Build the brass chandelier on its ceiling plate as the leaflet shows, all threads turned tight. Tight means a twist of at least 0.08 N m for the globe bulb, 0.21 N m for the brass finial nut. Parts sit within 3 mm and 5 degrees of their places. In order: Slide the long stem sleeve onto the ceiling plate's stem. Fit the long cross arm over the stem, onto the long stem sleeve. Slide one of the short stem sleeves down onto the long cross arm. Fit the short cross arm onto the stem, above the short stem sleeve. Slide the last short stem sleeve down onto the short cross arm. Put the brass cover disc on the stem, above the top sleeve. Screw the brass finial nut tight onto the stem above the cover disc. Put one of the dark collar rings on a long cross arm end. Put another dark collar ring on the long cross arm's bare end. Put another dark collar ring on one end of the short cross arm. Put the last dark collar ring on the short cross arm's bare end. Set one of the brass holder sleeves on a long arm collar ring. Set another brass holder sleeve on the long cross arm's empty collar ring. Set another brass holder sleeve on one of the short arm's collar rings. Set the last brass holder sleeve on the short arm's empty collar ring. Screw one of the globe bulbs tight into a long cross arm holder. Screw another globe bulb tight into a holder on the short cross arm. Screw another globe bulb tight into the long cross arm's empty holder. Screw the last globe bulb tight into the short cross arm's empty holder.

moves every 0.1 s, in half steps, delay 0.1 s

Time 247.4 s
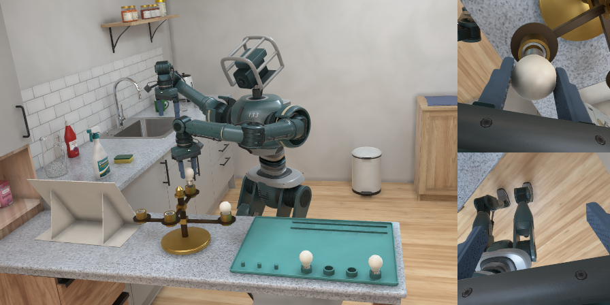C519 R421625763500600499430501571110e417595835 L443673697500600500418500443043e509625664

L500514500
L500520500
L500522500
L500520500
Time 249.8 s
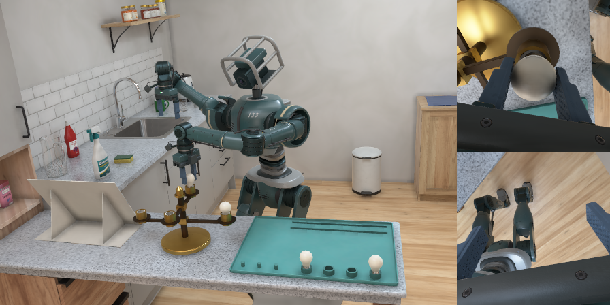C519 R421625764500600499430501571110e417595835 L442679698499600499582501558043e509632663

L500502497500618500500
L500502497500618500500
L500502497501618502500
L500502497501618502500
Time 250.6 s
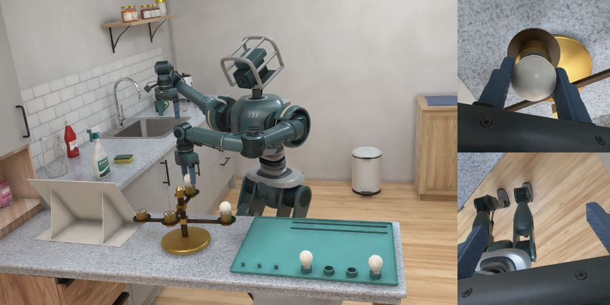C519 R421625764500600499430501571110e417595835 L443680698500600500545500411043e509634663

L500502497501620502500
L499502498501612502500
L499500498501570502500
L499500498500526500500
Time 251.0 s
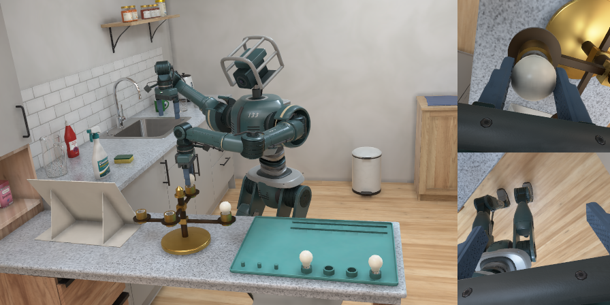C519 R421625764500600499430501571110e417595835 L443680698500600499474499404043e509634663

hold
hold
L499500498500500500510
hold
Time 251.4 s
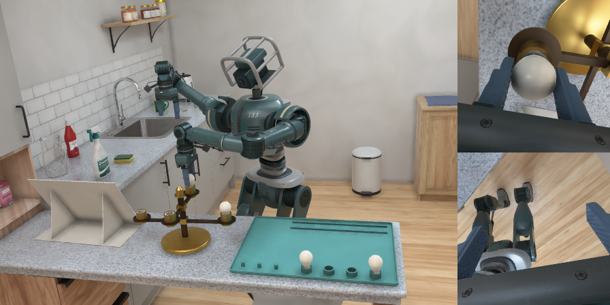C519 R421625764500600499430501571110e417595835 L443680697500600499472499404047e508634663

hold
hold
L501500502500492500500
L500500500500450500500
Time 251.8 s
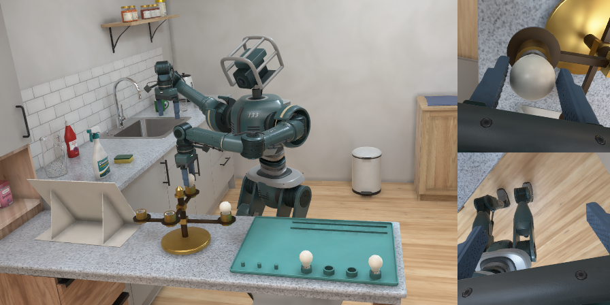C519 R421625763500600499430501571110e417595835 L443680697500600499473499404053e508634663

L500500500502404499500
L500500500502382499500
L500500500500378500500e500490500
L500500500499378498500
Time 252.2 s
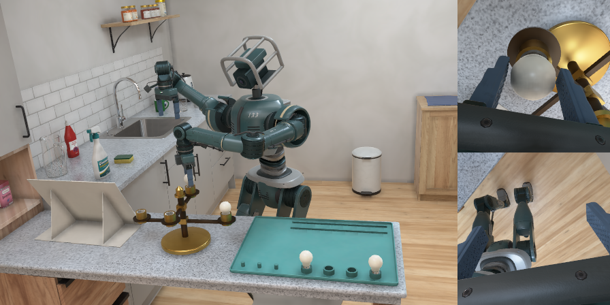C519 R421625763500600499430501571110e417595835 L442680697500600500548500412053e509634663

L500500500499376498500
L500500500500376500500
L500500500500378500500
L500500500500378500500
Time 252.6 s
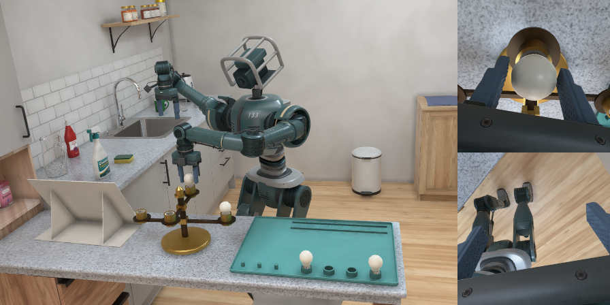C519 R421625763500600499430501571110e417595835 L443680697500600500598500482053e509633663

L500500500502378499500
L500500500502378499500
L502500499499376498500
L500500500499376498500
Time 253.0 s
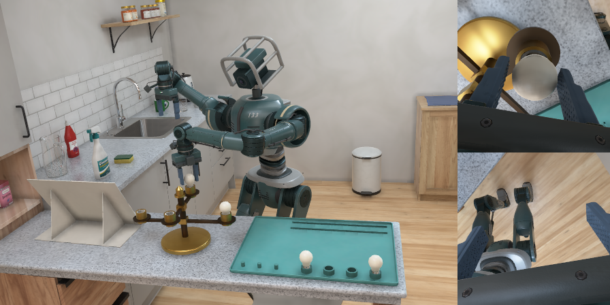C519 R421625763500600499430501571110e417595835 L443680697500600500575500566053e509632663

L500500500500378500500
L500500500500378500500
L500500500502376499500
L498500501500376497500
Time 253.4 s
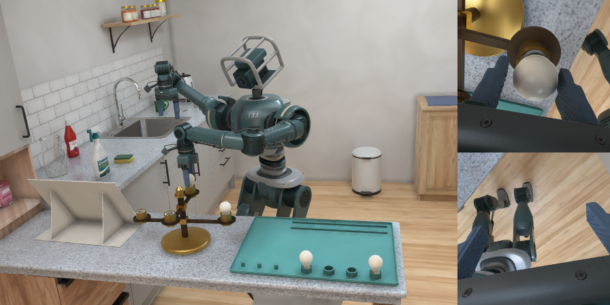C519 R421625763500600499430501571110e417595835 L443680697500600500496500600053e509631663

L500500500499378498500
L500500500499378498500
L500500500500386500487
L500500500500426500500
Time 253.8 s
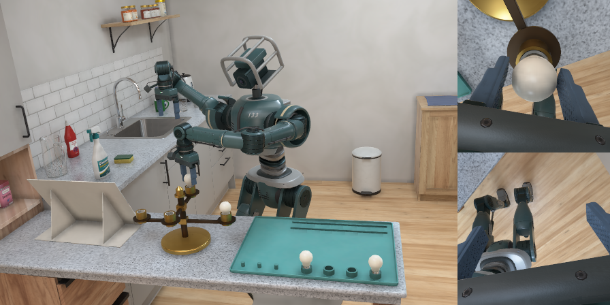C519 R421625763500600499430501571110e417595835 L442680697500600500421500562050e509630663

hold
hold
L502500499500508500500
L500500500500544500496
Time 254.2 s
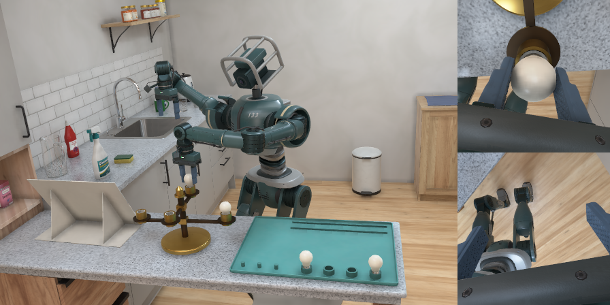C519 R421625764500600499430501571110e417595835 L442680697499600500415500553043e509630663

L500500500500586500500
L502500499500608500500
L502500499500612500500
L502500499501612502500
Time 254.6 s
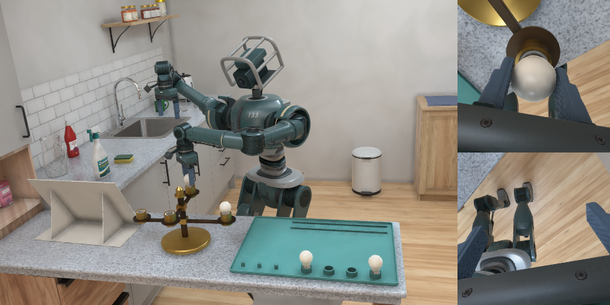C519 R420625764500600499430501571110e417595835 L442680698500600500469500595043e509631663

L502500499501612502500
L502500499501612502500
L502500499501612502500
L502500499501612502500
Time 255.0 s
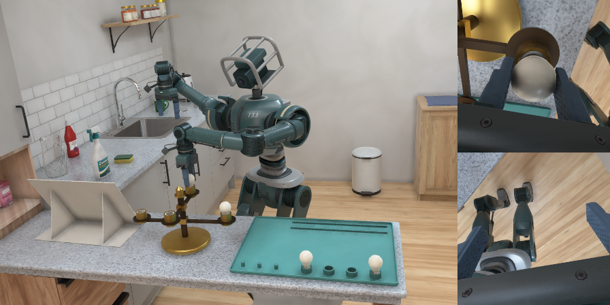C519 R420625764500600499430501571110e417595835 L442680698500600500548500588043e509632663

L500500497500612500500
L500500497500612500500
L500500497498612501500
L500500497500612503500
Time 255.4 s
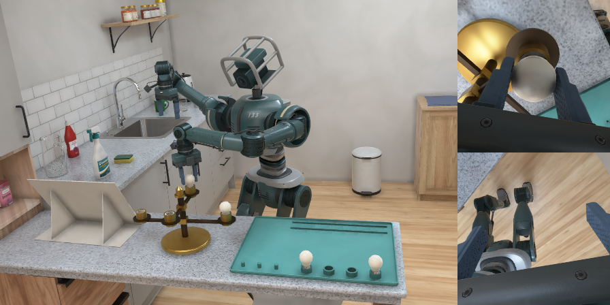C519 R421625764500600499430501571110e417595835 L443680698500600500597500525043e509633663

L500500497500610503500
L499500496500610503500
L499500496500612503500
L499500496500612503500
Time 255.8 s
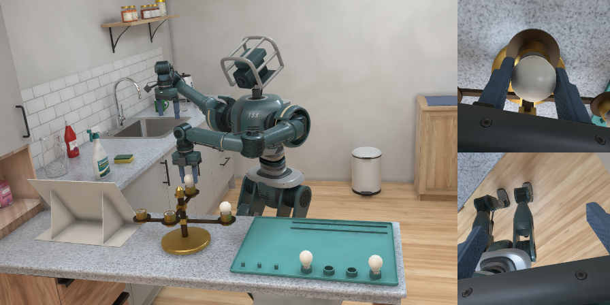C519 R421625764500600499430501571110e417595835 L443680698501600499585499447043e508634663

L499500496501612502500
L497500497503612503500
L497500497503612503500
L497500497503612503500
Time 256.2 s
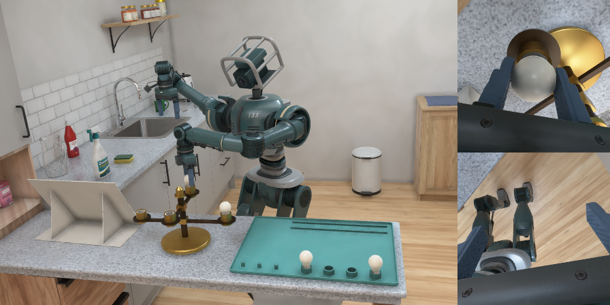C519 R421625764500600499430501571110e417595835 L443680698500600499520499402043e509634663

L499500498501604502500
L499500498501566502500
hold
hold
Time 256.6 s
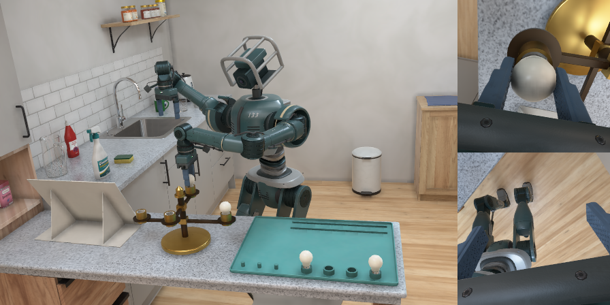C519 R421625764500600499430501571110e417595835 L443680698500600499470499405043e509635663

L499498498500500500500
hold
L499498498502500499510
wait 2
L500500500500500500500
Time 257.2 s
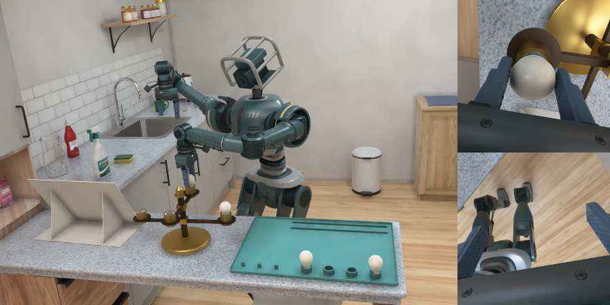C519 R421625763500600499430501571110e417595835 L443680697500600500470500405053e509635663

L501500502500492500500
L500500500500454500500
L500500500500414500500
L500502500500392500500
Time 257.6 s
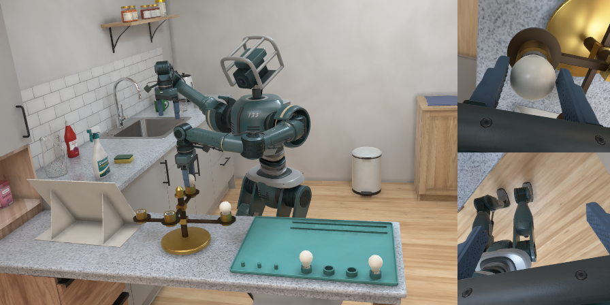C519 R421625763500600499430501571110e417595835 L443680697500600500492500400053e509634663

L500502500500388500500
L500500500500388497500
L500498500500388497500
L500500500500388500500
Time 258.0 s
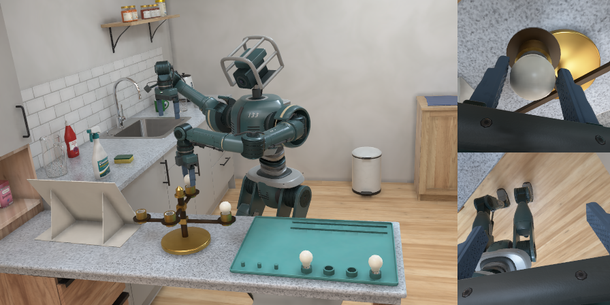C519 R421625763500600499430501571110e417595835 L443680697500600500566500425053e509634663

L500500500500388500500
L500500500500386500500e500492500
L500500500500386500500
L500500500500388500500
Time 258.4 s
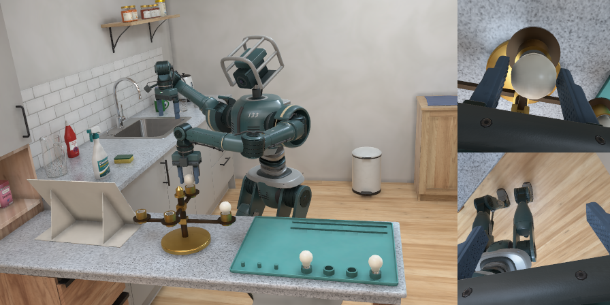C519 R421625763500600499430501571110e417595835 L443680697500600500600500498053e509633663

L500500500502388499500
L500500500500388497500
L500500500499388498500
L500500500499388498500
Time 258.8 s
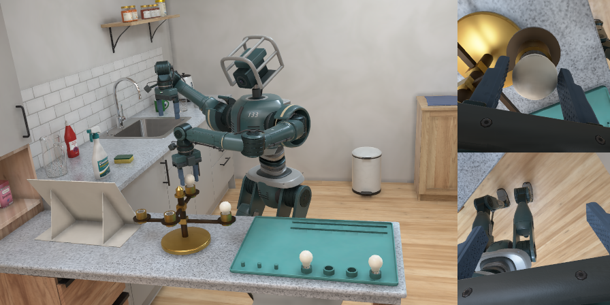C519 R421625763500600499430501571110e417595835 L443680697500600500570500571053e509632663

L500500500500388500500
L500500500500386500500
L500500500500386500500
L500500500500388500500
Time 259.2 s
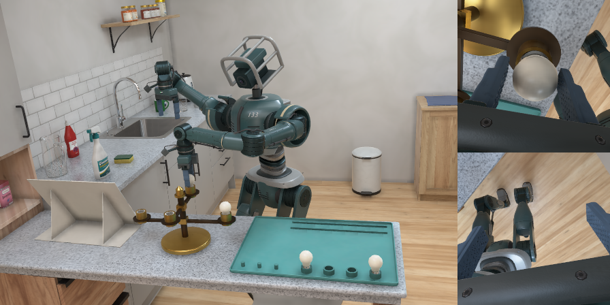C519 R421625763500600499430501571110e417595835 L443680697500600500496500600053e509632663

L500500500500388500500
L500500500502388499500
L500500500500394497487
L500500500499432498500
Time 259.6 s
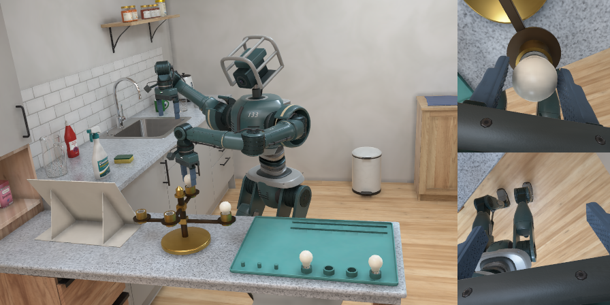C519 R421625763500600499430501571110e417595835 L443680697499600500425499566053e509631663

L500500503500474500500
hold
L500500500500508500500
L500500500500548500496
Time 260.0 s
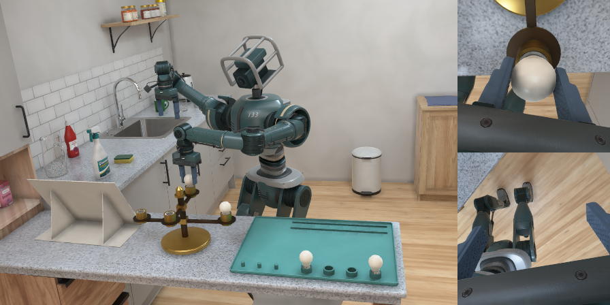C519 R421625763500600499430501571110e417595835 L442680697500600500413500549043e509631663

L500500500500588500500
L502500499500608500500
L502500499501612502500
L502500499501612502500
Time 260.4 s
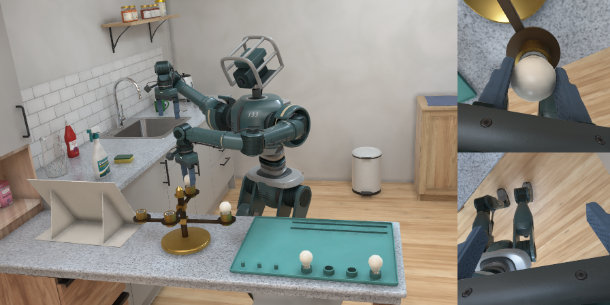C519 R420625764500600499430501571110e417595835 L442680697500600500458500591043e509632663

L502500499501612502500
L502500499501612502500
L502500499501614502500
L503500497501614502500
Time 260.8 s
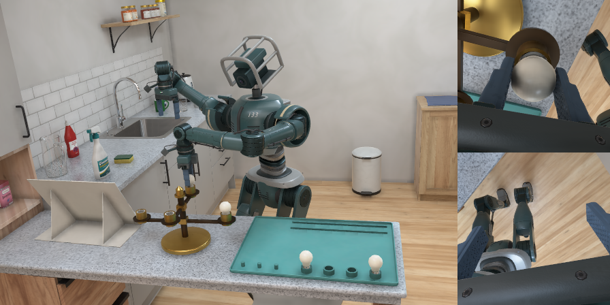C519 R420625764500600499430501571110e417595835 L442680698500600499538501593043e509633663

L502500496500612500500
L502500496500612500500
L502500496500612500500
L502500496500612500500
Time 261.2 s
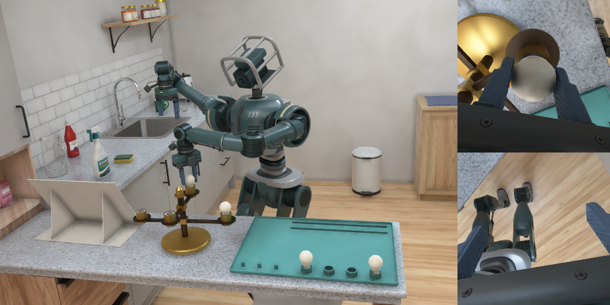C519 R421625764500600499430501571110e417595835 L442681698500600500594500535043e509634663

L499500496500612500500
L499500496500612503500
L499500496500612503500
L499500496501612502500
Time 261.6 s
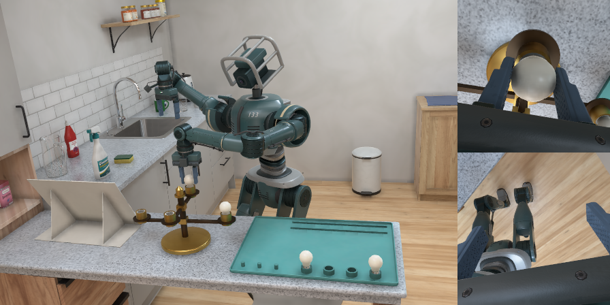C519 R421625764500600499430501571110e417595835 L443681698500600500590500456043e509634663

L499500496501612502500
L497500497500612503500
L497500497500612503500
L497500497503612503500
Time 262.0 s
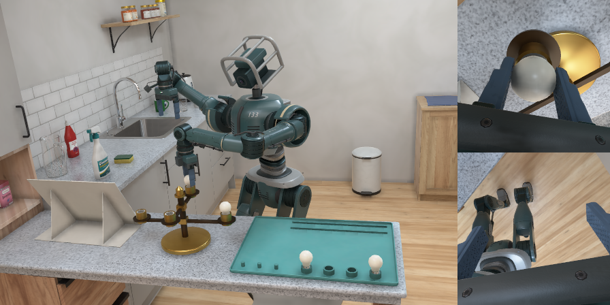C519 R421625764500600499430501571110e417595835 L443681698500600499529499404043e508635663

L497500497501606502500
L497500497501568502500
hold
hold
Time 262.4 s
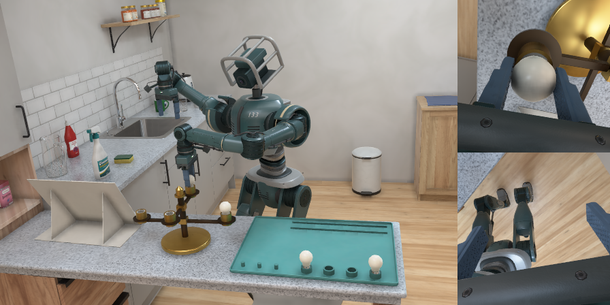C519 R421625764500600499430501571110e417595835 L443681698500600499470499405043e509635663

hold
L497500500501500502510
hold
L499500498
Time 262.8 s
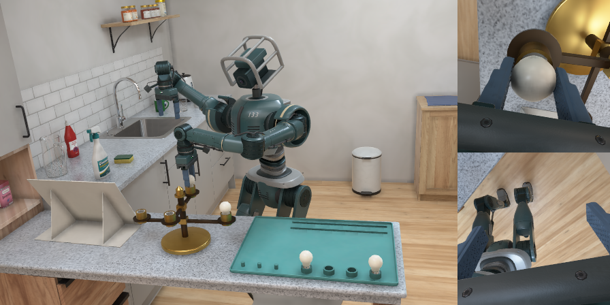C519 R421625763500600499430501571110e417595835 L443681698500600500469500405052e509635663

hold
L500498500500472500500
L500500500499426498500
L500500500499392498500
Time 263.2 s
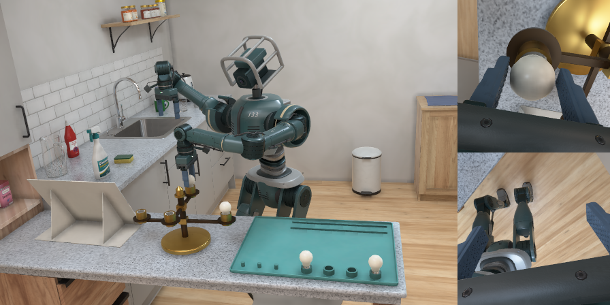C519 R421625763500600499430501571110e417595835 L443681697499600500483500401053e509635663

L500500500500380500500
L500500500500378500500
L500500500502378499500e500494500
L500500500502378499500
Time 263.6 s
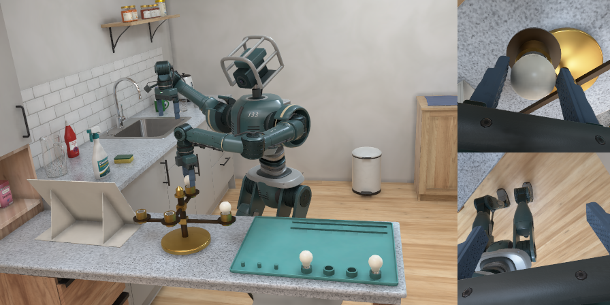C519 R421625763500600499430501571110e417595835 L443681697500600499564500423053e509634663

L500498500500378500500
L501500502499378498500
L500500500502378499500
L500502500502378499500
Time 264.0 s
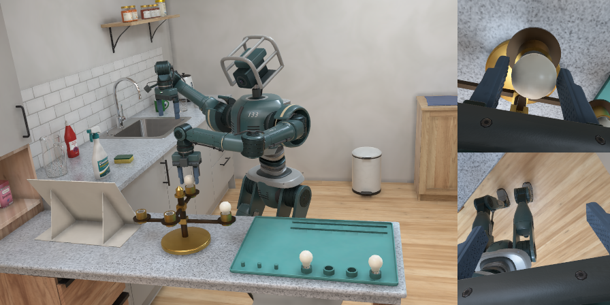C519 R421625763500600499430501571110e417595835 L443681697500600499600500501053e509633663

L500500500500378500500
L500500500499378498500
L500500500499378498500
L500500500499378498500
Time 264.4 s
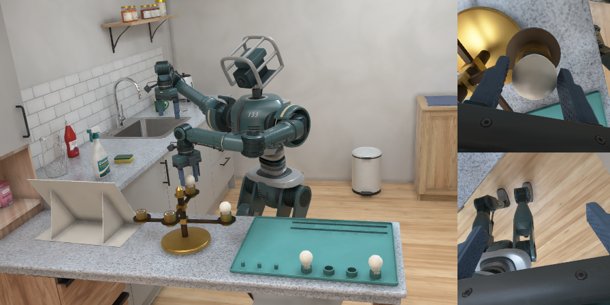C519 R421625764500600499430501571110e417595835 L443681697500600500563500578053e509633663

L500500500500378500500
L500500500500376500500
L500500500500378500500
L500500500500378500500
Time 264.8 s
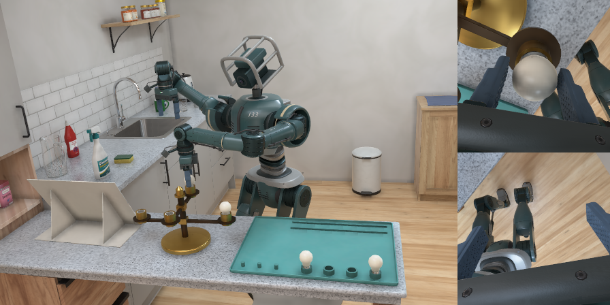C519 R421625763500600499430501571110e417595835 L443681697500600500479500598053e509632663

L500500500502378499500
L500500500502378499500
L500500500499378498500
L500500500499404498487
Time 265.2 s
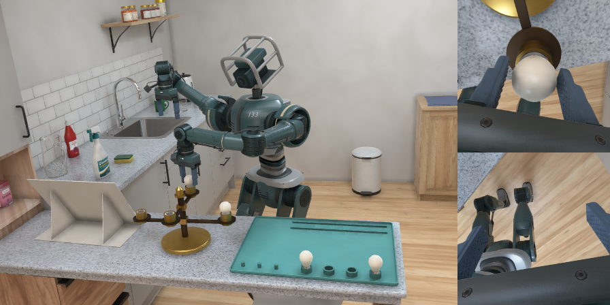C519 R421625763500600499430501571110e417595835 L443681697499600500411499546053e509632663

L500500500500452500500
L500500500
hold
L500500500500524500500
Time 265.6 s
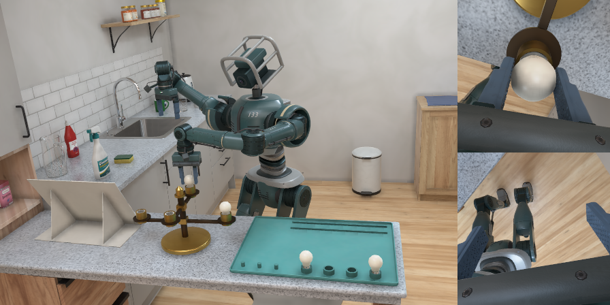C519 R421625763500600499430501571110e417595835 L443681697500600500401500515043e509631663

L500500500500570500496
L500500500500604500500
L500500500500614500500
L500500500501614502500
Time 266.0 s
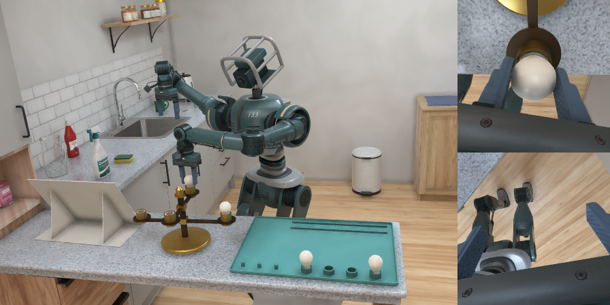C519 R421625763500600499430501571110e417595835 L442681697500600500422500563043e509632663

L502500499501614502500
L502500499501616502500
L502500499501616502500
L502500499501616502500
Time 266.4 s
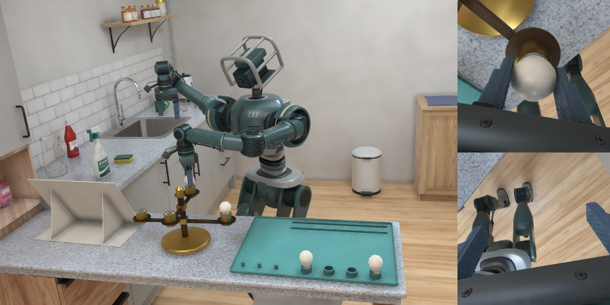C519 R420625764500600499430501571110e417595835 L442681698500600499495501600043e509633663

L502500499501614502500
L502500499501614502500
L500500497500616500500
L500500497500616500500
